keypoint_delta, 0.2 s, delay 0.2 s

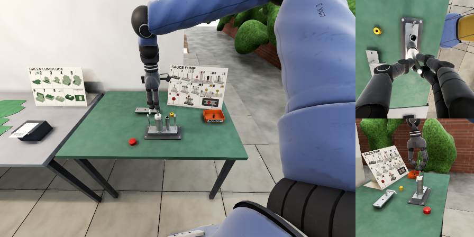R -116 398 540, 0 99 -11, -1 -11 -99, 0, tips 0 -12 176, 15 11 179, -15 5 176. Camera 609, 0 67 74, 100 0 0

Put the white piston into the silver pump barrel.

R501507499499500505499500496t500505498i500491497m500501500
